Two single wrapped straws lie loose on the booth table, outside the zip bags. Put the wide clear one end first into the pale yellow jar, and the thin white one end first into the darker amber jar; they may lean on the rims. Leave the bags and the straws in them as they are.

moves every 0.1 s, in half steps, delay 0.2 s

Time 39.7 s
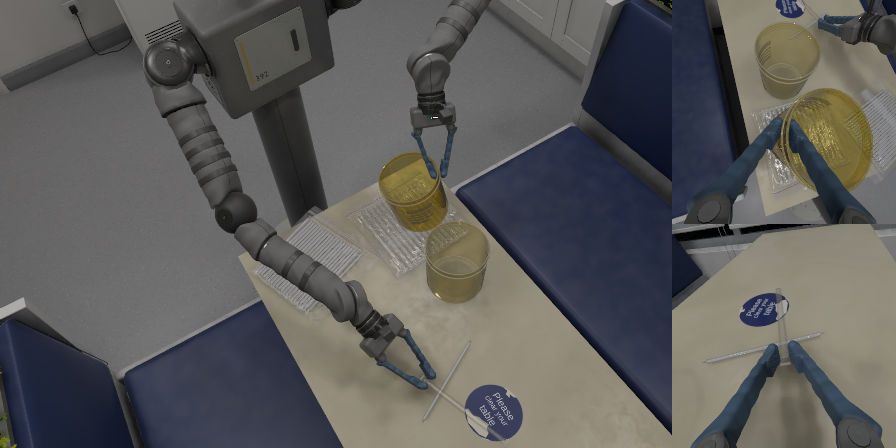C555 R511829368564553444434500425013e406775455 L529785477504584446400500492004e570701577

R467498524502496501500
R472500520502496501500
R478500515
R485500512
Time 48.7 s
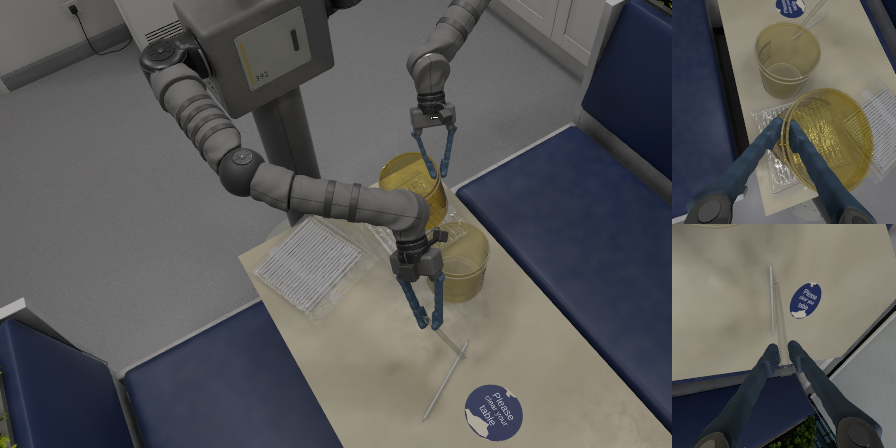C555 R515792385514580441585460465013e426725444 L529785477504584446400500492004e570701577

R470496521502498508500
R465496520502498508500
R461496520503500509500
R455496518
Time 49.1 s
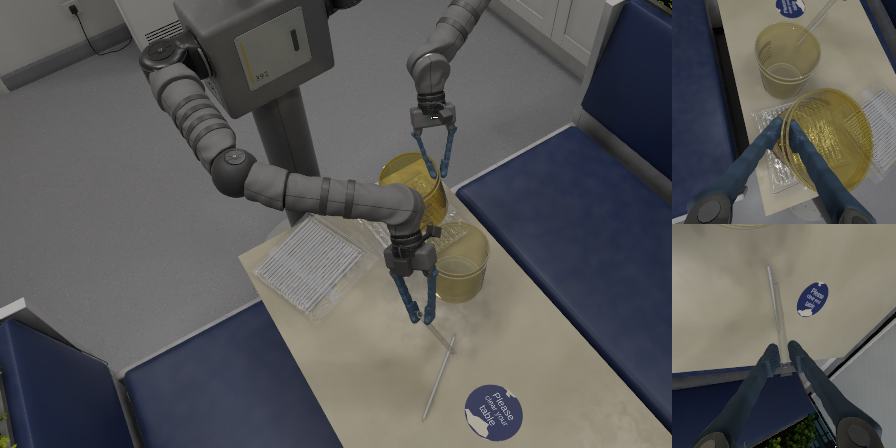C555 R510791388511581442587464466013e422722441 L529785477504584446400500492004e570701577

R450498515
R445500511
R443500510
R442500508
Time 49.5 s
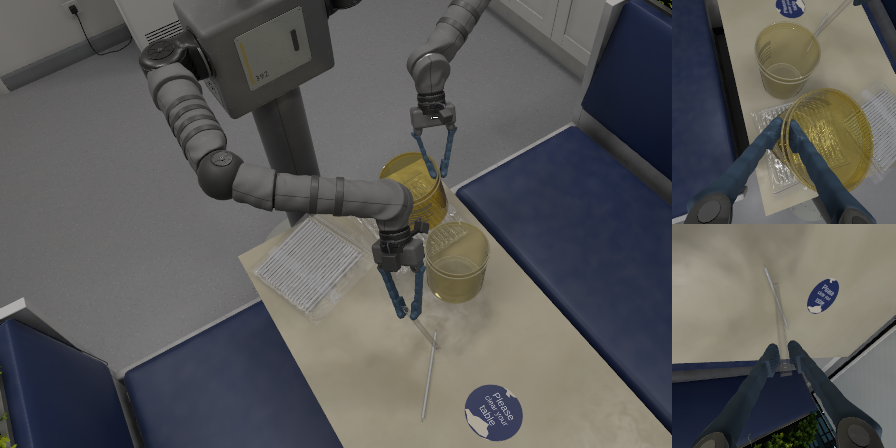C555 R502791390509582443588467466013e416719438 L529785477504584446400500492004e570701577

R441498502
R442500498
R443500496
R442500493
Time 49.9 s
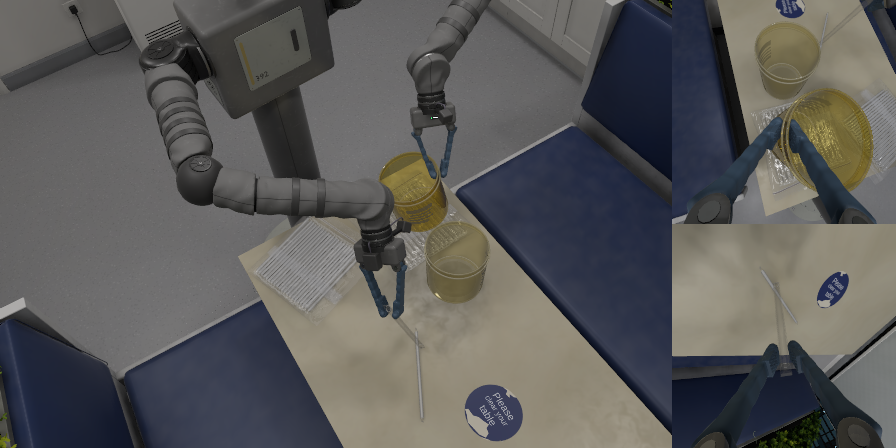C555 R493790391509582443588467466013e406717434 L529785477504584446400500492004e570701577

R443500489
R443500484
R444500480
R446500476
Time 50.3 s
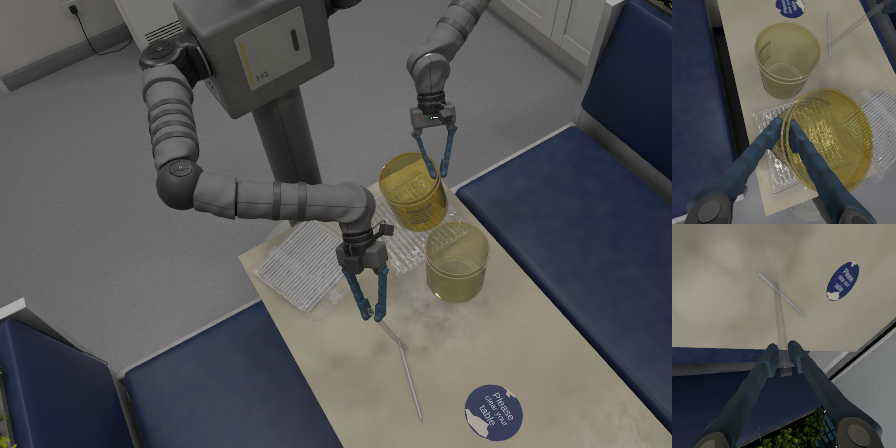C555 R483790389509582443588467465013e397716432 L529785477504584446400500492004e570701577

R449500476
R456500476
R460500476
R468502479500498500500
